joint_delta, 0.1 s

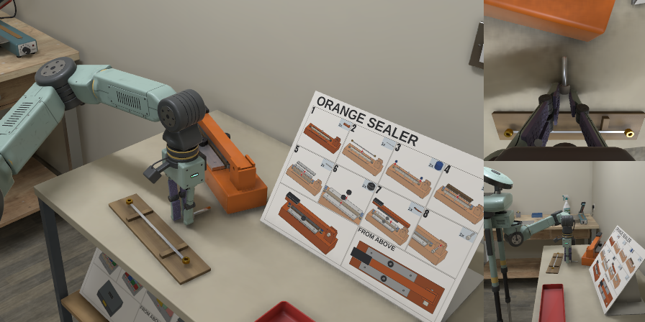R joints -29 105 75 115 70 97 101, 583 -220 863, 1 0 -100, -18 -98 0, 16. Torso joints 532. Base. Camera -86 -970 1630, 63 56 -53, 68 -73 3

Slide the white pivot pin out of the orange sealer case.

R500500500500501500500513 B500500500
